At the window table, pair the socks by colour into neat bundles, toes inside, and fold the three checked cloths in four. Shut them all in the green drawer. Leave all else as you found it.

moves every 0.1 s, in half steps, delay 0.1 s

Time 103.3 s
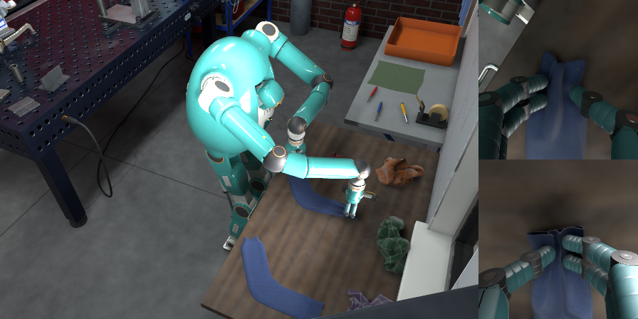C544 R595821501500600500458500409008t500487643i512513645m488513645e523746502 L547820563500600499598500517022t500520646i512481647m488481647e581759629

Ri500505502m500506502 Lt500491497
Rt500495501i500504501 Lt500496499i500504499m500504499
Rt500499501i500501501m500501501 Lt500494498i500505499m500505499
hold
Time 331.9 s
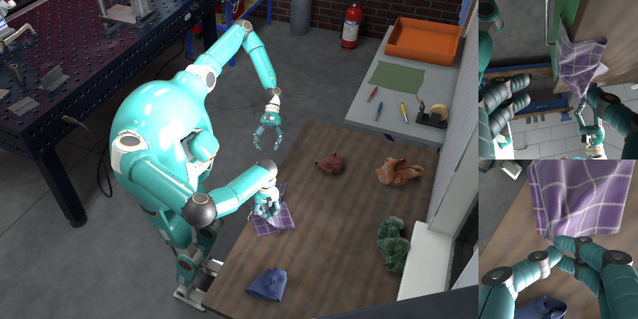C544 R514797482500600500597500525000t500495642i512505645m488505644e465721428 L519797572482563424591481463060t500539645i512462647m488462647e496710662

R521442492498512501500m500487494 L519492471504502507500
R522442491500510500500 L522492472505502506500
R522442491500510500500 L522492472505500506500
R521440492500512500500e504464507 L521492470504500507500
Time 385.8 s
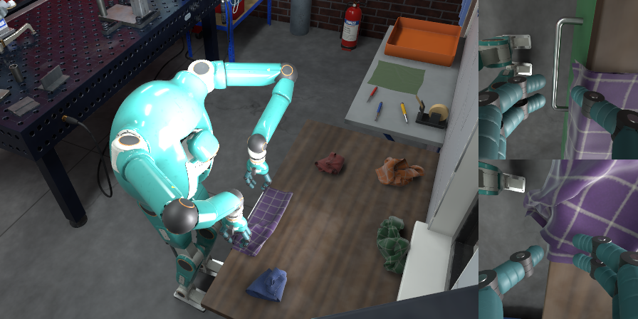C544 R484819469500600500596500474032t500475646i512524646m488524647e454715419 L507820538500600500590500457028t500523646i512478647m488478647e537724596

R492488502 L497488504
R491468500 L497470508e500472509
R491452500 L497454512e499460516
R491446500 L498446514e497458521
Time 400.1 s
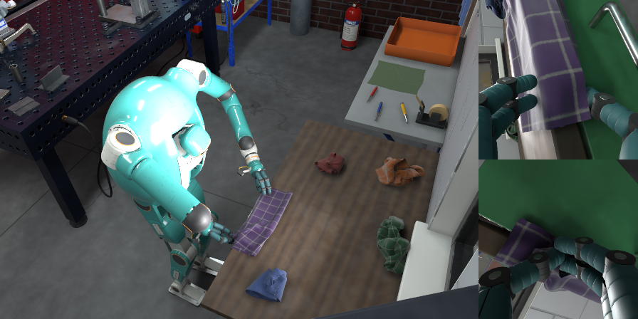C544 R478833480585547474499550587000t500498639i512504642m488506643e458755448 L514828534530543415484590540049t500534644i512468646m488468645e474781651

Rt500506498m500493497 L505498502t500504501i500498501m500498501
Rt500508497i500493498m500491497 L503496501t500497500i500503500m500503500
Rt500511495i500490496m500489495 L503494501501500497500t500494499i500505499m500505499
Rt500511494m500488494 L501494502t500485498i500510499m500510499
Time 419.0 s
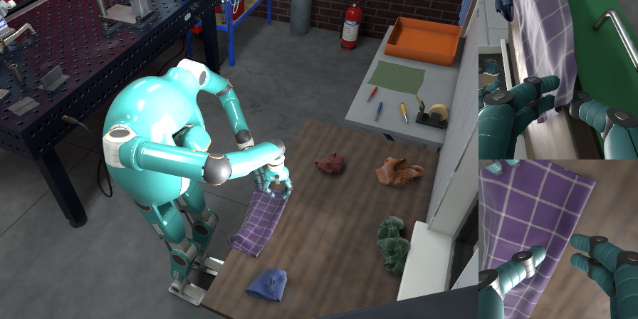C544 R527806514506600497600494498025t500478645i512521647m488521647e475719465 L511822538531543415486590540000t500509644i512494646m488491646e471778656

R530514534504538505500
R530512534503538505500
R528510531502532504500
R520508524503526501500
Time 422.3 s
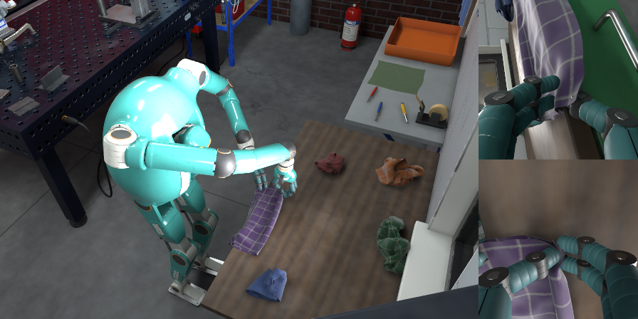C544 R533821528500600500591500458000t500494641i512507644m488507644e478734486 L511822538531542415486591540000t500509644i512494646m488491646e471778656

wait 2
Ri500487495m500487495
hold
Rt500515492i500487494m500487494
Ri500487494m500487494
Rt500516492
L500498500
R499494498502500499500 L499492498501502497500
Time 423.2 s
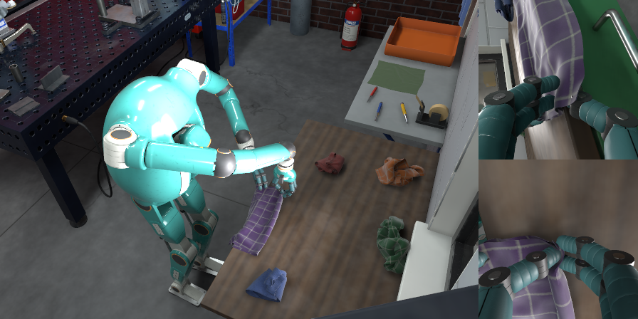C544 R533821528500600500591500458000t500494642i512506645m488506644e478734486 L511822538531543415486591540000t500509644i512494646m488491646e471778656

R500486496505500497500i500486493m500486493 L499486498505504496500
R499478494507500497500t500516491 L498476496510504493500
R498472492509500496500 L497470495511506490500
R498468492511500495500 L497466495511508490500
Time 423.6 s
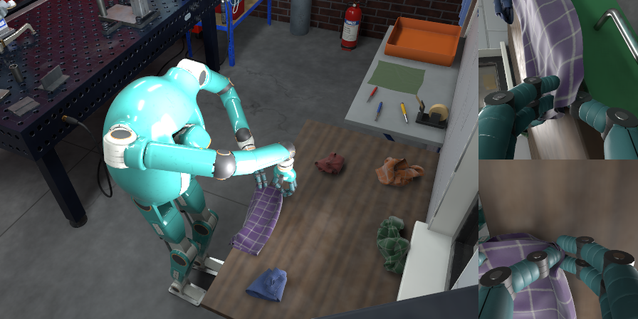C544 R533818527502600503591500457000t500494642i512507645m488506645e478732482 L511819538531545416489589544000t500509644i512494646m488491646e473777656

R498468492513498494500 L497466493513508489500
R498464486513498494500 L494462487512508488500
R494460478513500494500e488470443 L491460482513510485500
R490456469514500493500e482468435 L489456472514514482500
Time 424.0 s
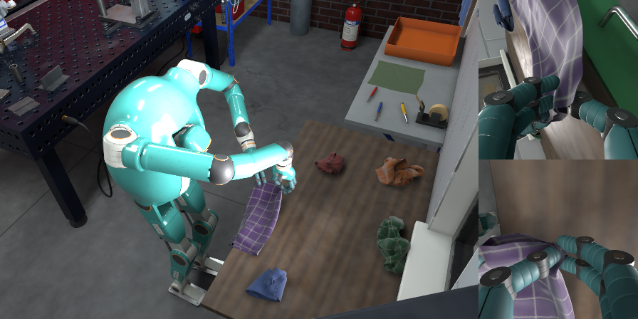C544 R533811525506599512591500458000t500494642i512507645m488506645e477727471 L510811536530550418499586552000t500509644i512494646m488491646e479774656

R487454464515500495500 L485452465515516481500
R487452460517500494500 L484448463515516480500
R485454460516500492500 L484452463515516480500
R485452460514500493500 L484450463513516480500
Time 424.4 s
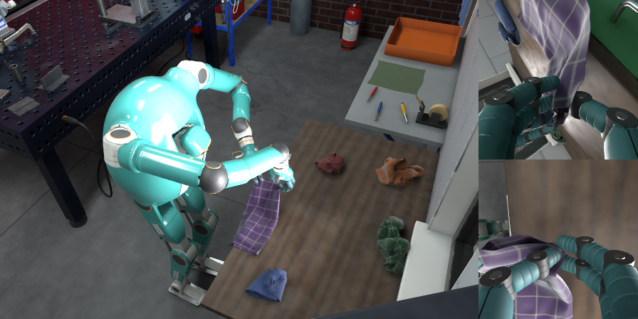C544 R530801518511597523591500458000t500494642i512507645m488506645e472721457 L508801529529554421517578560000t500509644i512494646m488491646e489772650

R486452458513500496500 L484450461512514483500e568478443
R485452456513500496500 L484450457511514481500e572470434
R485452451511500495500 L484450452508514480500e572462428
R485448450511500495500 L484448452507514483500e573450425
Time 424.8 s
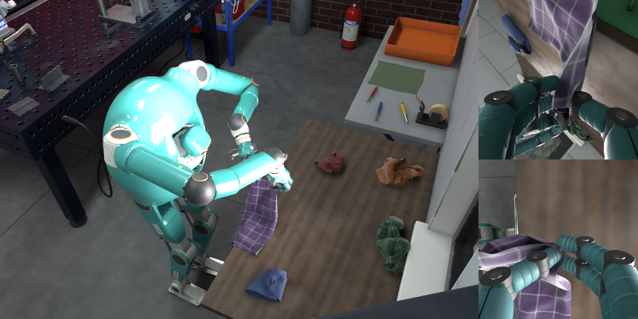C544 R527790509515593533591500458000t500494642i512507645m488506645e463717443 L505791520528557423535569564000t500509644i512494646m488492646e504768637

R484450448511500495500 L482450453506514484500e569438422
R485452450509500496500 L482450453506514484500e559440420
R485450450509500496500 L484448452507514481500e551436418
R485452450512500497500 L484450452507512483500e546424416
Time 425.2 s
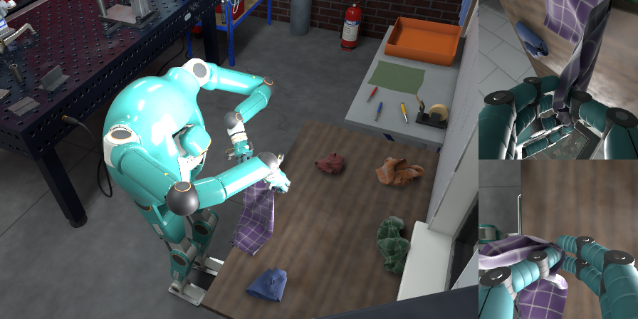C544 R524779499519590540591499458000t500494642i512507645m488506645e453713432 L502779509528557423550560563000t500509644i512494646m488492646e518756621

R486450449512500497500 L484450452507512483500e540410418
R486450447509500496500 L483450451505514482500e532402420
R486454449509500496500 L484452452504512485500e522402427
R486456449509500496500 L485452451502510486500e512414432
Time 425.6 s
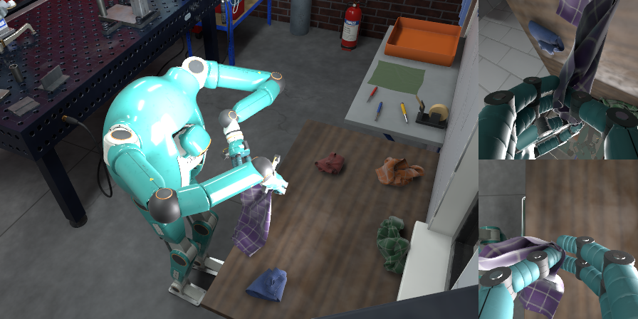C544 R521768488522586546591500457000t500494642i512507645m488506645e443711424 L498769499528557423563549560000t500509644i512494646m488492646e527738603

R489456450509500496500 L485454451500508487500e504422438
R490458447509500496500 L485456451501508488500e496426442
R490460447507498497500 L487458451501508488500e492426446
R491458449507500497500 L487458451498508487500e487428451
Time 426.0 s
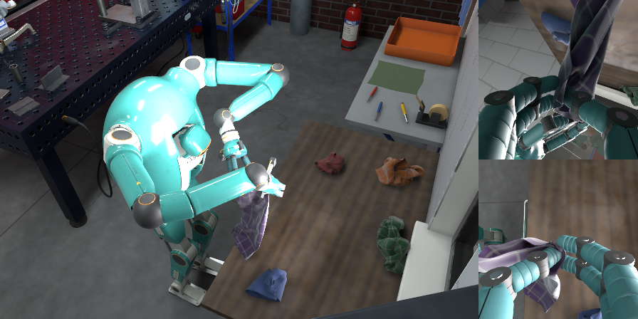C544 R518758477525582552591500458000t500494642i512507645m488506645e434709419 L496759488529555422572542556000t500509644i512494646m488492646e529720589

R491458449510500497500 L487458451498508487500e484428452
R490458447509500496500 L487456451501508488500e478428455
R490460447509500496500 L485458451499508489500e476428459
R493460448507500497500 L488458452499508489500e470430461
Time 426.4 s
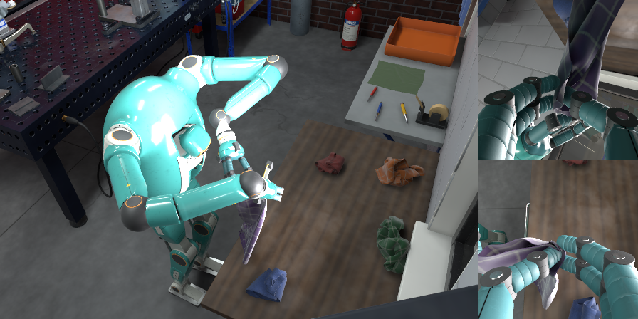C544 R515749466527578557591500458000t500494642i512507645m488506645e427708416 L494749477530553420578534552000t500509644i512494646m488492646e525704578

R494468450508500498500 L489466454499506489500e468438462
R498478454507500497500 L494476456500504491500e467448463
R503490456505500497500 L498488459503502492500e470466466
R504496458504500498500 L499494461504500494500e470472466
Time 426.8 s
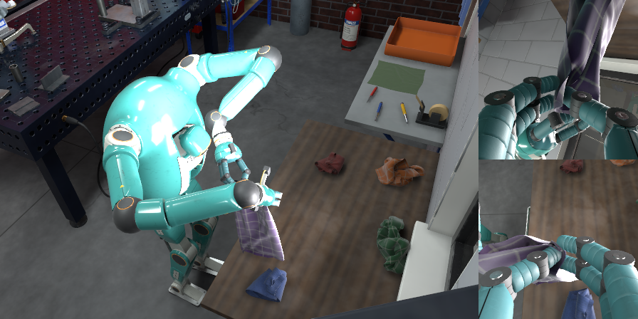C544 R514742456529574561591500458000t500494642i512507645m488506645e423708415 L492742467531550419583528549000t500509644i512494646m488492646e518690569

R505496460504500498500 L500494462502500495500e468468466
R504500467504500498500 L499496470502500495500e476480474
R505500478504502498500 L499496479e486492480
R503498488 L498496487
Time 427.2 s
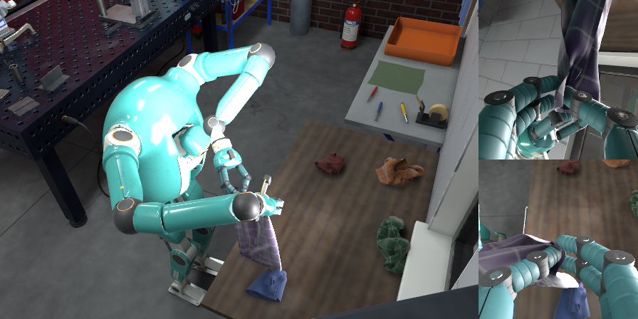C544 R514741447529571564591500458000t500494642i512507645m488506645e423709415 L492741459534550420584523550000t500509644i512494646m488492646e512684562

hold
R504498498500500500500
hold
R503502501
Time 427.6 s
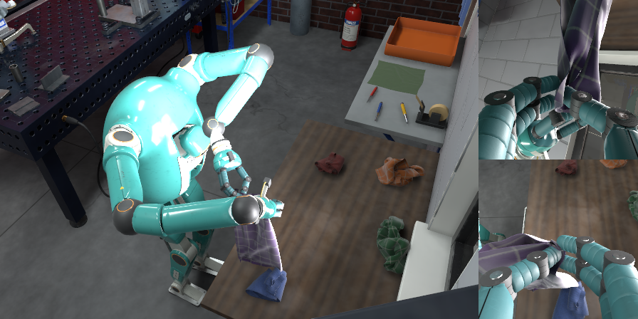C544 R515740446530571564591500458000t500494642i512507645m488506645e423709415 L493741457534550420584522550000t500509644i512494646m488492646e511683561

hold
hold
hold
hold
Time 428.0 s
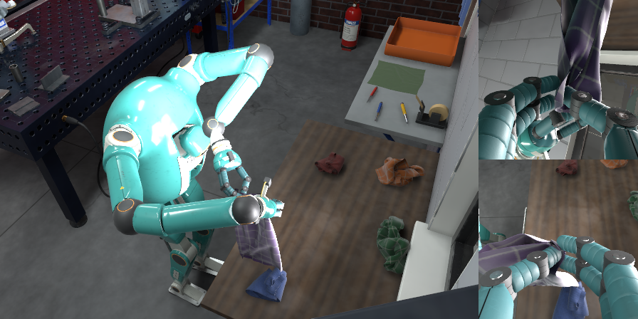C544 R515740446530571564591500458000t500494642i512507645m488506645e423709415 L493741457534550420584522550000t500509644i512494646m488492646e512684561

hold
hold
hold
hold
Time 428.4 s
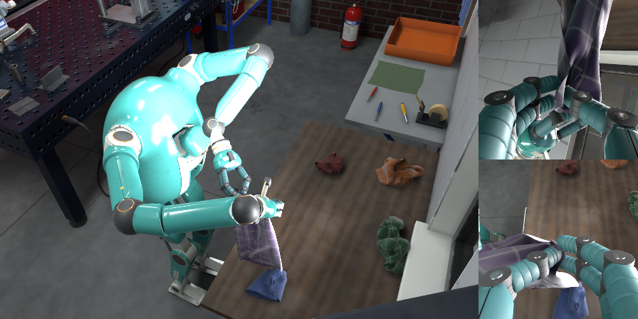C544 R515740446530571564591500458000t500494642i512507645m488506645e423709415 L493741457534550420584522550000t500509644i512494646m488492646e512684561

hold
hold
hold
hold
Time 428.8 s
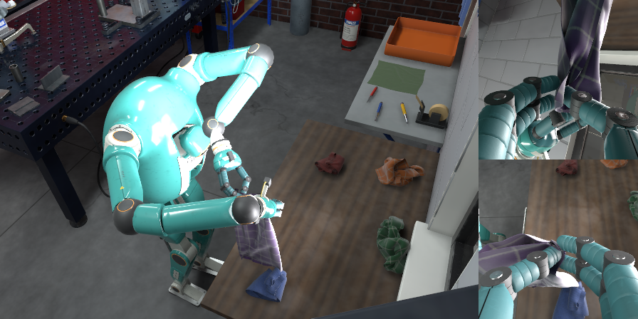C544 R515740446530571564591500458000t500494642i512507645m488506645e423709415 L493741457534550420584522550000t500509644i512494646m488492646e512684561

R504504505 L499504507
R506508513 L501506515499500503500
R507512523 L502510523497498504500
R509514529 L503512530498498505500
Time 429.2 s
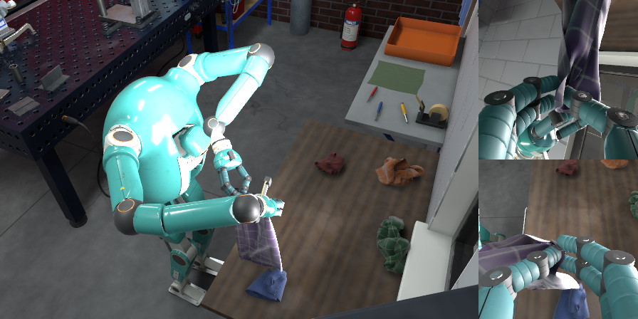C544 R515741448530571564591500458000t500494642i512507645m488506645e424709415 L493741459534550420583523550000t500509644i512494646m488492646e512684562

R510516531 L505516533498498505500
R510518531 L507518532498498505500
R513524531 L509524533500500504500
R516530532e513506505 L511528532503500505500
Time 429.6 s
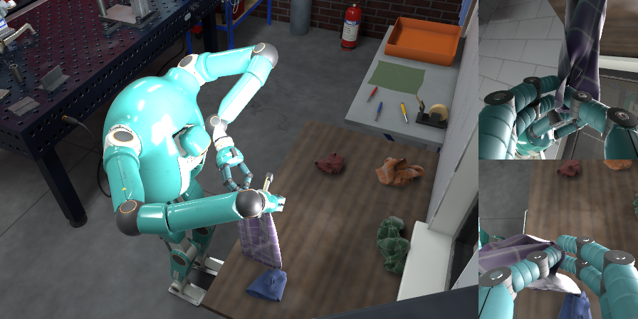C544 R516744455530571564591500458000t500494642i512507645m488506645e424711415 L494745466534550420582527551000t500509644i512494646m488492646e516686567

R517536534 L512532534503500505500
R516534532 L512532534502502504500
R514536533 L512534534503502505500
R516532532 L512534534503502505500
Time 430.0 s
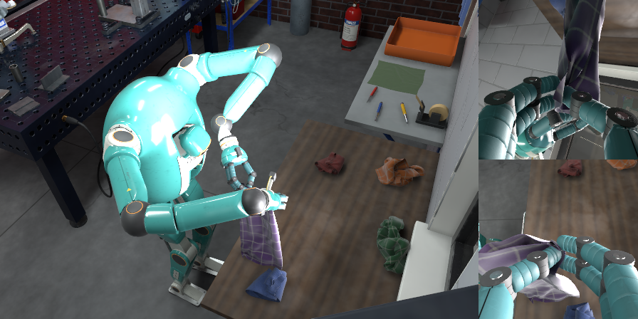C544 R519751462530571564591500458000t500494642i512507645m488506645e427713416 L497752473532553421581528551000t500509644i512494646m488492646e519690572

R516532532 L512532534503502505500
R514534533 L512532534
R513534531 L512534534503500505500
R515534531 L512534534503500505500
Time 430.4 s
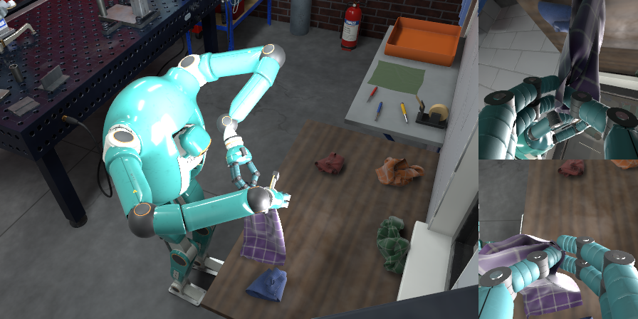C544 R522758469530571564591500458000t500494642i512507645m488506645e431716417 L500758480530555422580530552000t500509644i512494646m488492646e523694579

R517534532 L514536533502502504500
R517536534e523512511 L514538533502502504500
R517536532e521510512 L514538533502502504500
R517536532 L514536533502502504500
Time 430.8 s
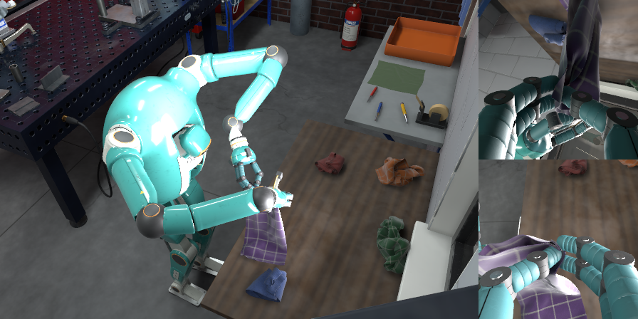C544 R525766476530571564591500458000t500494642i512507645m488506645e435719419 L503766487528557423580531552000t500509644i512494646m488492646e526700586

R516538532 L515538535504502503500
R517536532 L514540533504502503500
R517536530 L514538533502502504500
R516538532 L514538533502502504500e508532540
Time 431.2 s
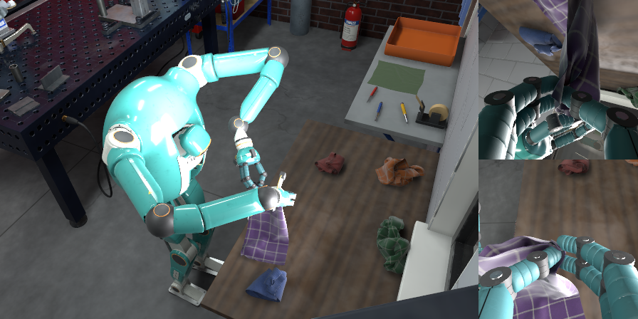C544 R529774483530571564591500458000t500494642i512507645m488506645e440723422 L506774494526559424580532551000t500509644i512494646m488492646e528705594

R517536532 L514536533502500504500e507546548
R517534530 L516536532504500503500e506556553
R514526524 L513528527504502503500e500548547
R509522518 L507522519e499534534
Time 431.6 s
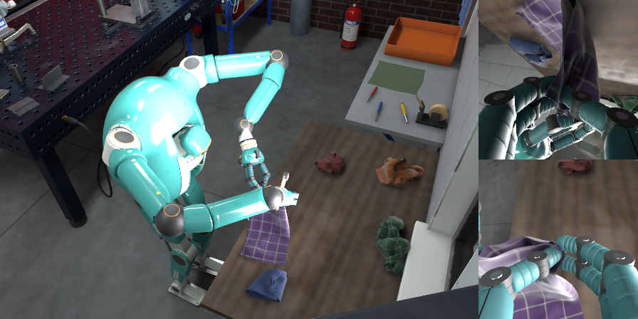C544 R532782490530571564591500458000t500494642i512507645m488506645e445727426 L510782501524561425579533552000t500509644i512494646m488492646e529714603

R504512509 L503512510
L500504504
hold
hold
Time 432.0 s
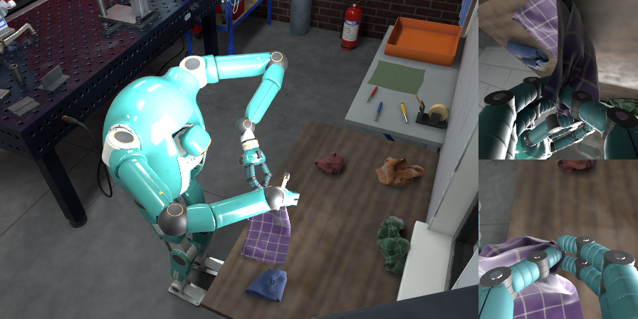C544 R533784492530571564591500458000t500494642i512507645m488506645e447729427 L510784503523562425579533551000t500509644i512494646m488492646e529718608

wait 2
R498486492500502500500 L496490495498500501500
R493472486500506500500 L493476490497500499500
R489458477500508500500 L490460483496502495500
R485448469500510500500 L487448477496502495500
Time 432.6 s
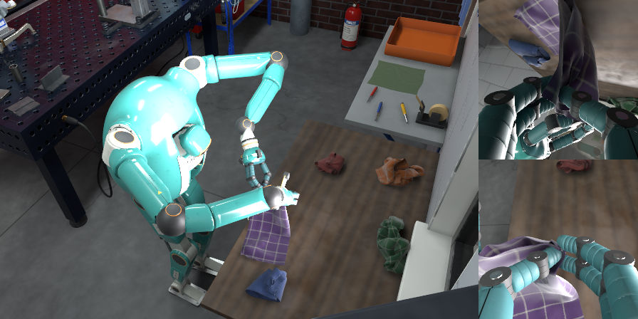C544 R532781491531571563590500456000t500494642i512507645m488506645e445727426 L510782502523561424579533551000t500509644i512494646m488492646e529717607

R484444468500510500500e466458476 L486444476494502496500
R482444467500512500500e465458479 L487444477494502496500
R483444468500512500500e464462482 L487444477494502496500
R484440468500512500500e465462483 L487442477493502495500
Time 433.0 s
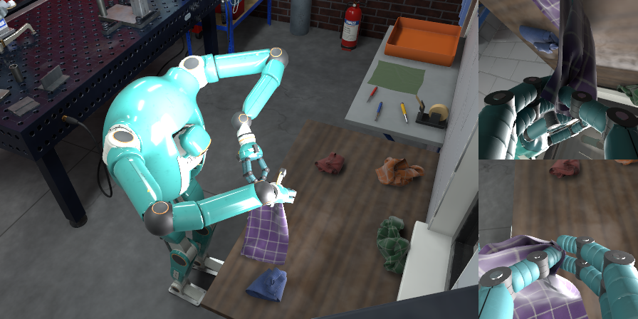C544 R529770484536571561586500449000t500495642i512507645m488506645e439720421 L508770497524557422581532549000t500509644i512494646m488492646e529711603

R483442470501512502500e466464485 L491444482495504494500
R485442474500514500500e468462489 L496442487495504494500
R490436480500518500500 L502436495494506492500
R492436488500522500500 L505436502494506492500
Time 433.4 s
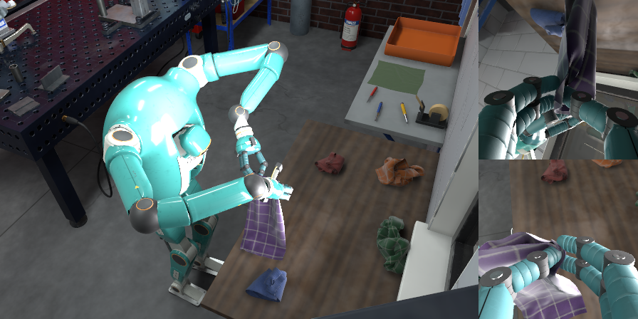C544 R526757477542571557581500441000t500495642i512507645m488506645e431711418 L506757492525552419584531545000t500509644i512494646m488492646e527703601

R493436490500524500500 L507438505494506492500
R493434490500524500500 L510436506494506492500
R493434490500524500500 L509436505493506490500
R494436492500524500500 L509436505493506490500
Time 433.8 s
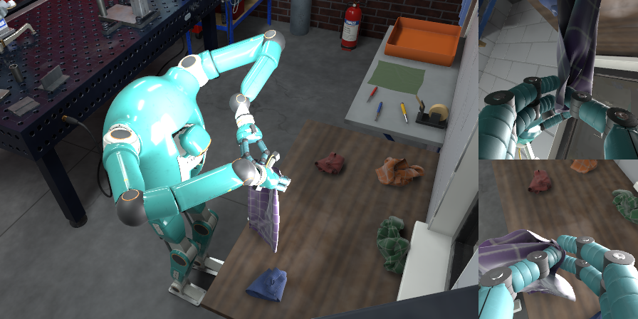C544 R525744475551571549569500428000t500495642i512507645m488506645e426702417 L508743493524547415587527540000t500509644i512494646m488492646e525694607

R495450494500520500500 L506450504497506493500
R497464495500514500500e488472503 L506462504497504495500
R500482496e495482503 L503482501
R501494497 L500494500
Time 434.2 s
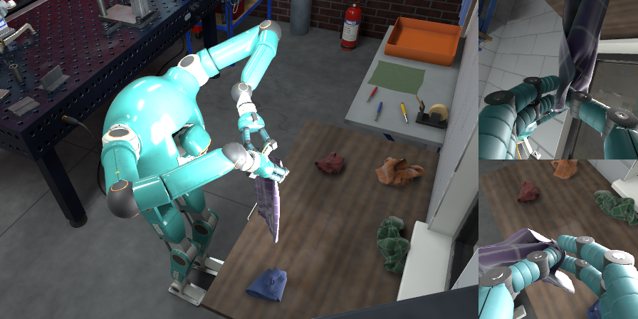C544 R524732473558571541558500419000t500495642i512507645m488506645e422695418 L510732494524543413590523536000t500509644i512494646m488492646e522688612

hold
hold
hold
hold
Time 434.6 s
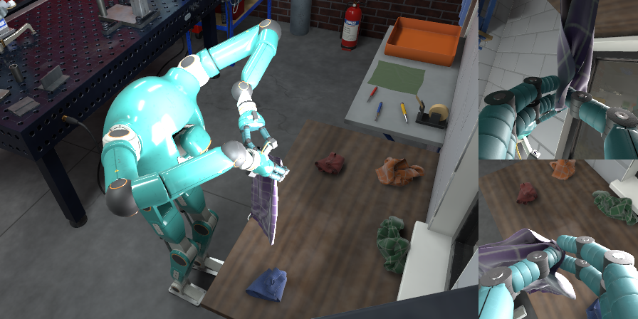C544 R524731473558571541558500418000t500495642i512507645m488506645e422694418 L510731494524543413590523536000t500509644i512494646m488492646e522687612

hold
hold
hold
hold
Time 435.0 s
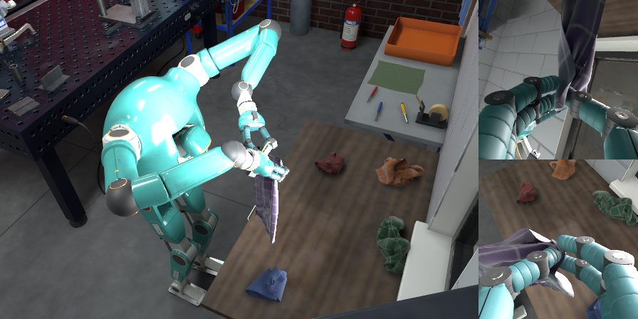C544 R524731473558571541558500418000t500495642i512507645m488506645e422694418 L510731494524543413590523536000t500509644i512494646m488492646e522687612

hold
hold
hold
R500500500
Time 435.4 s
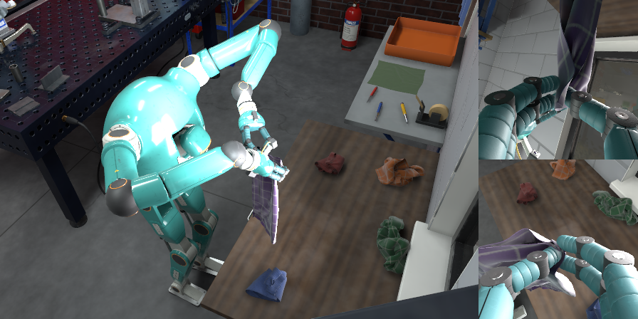C544 R524731473558571541558500418000t500495642i512507645m488506645e422694418 L510731494524543413590523536000t500509644i512494646m488492646e522687612

hold
hold
hold
hold
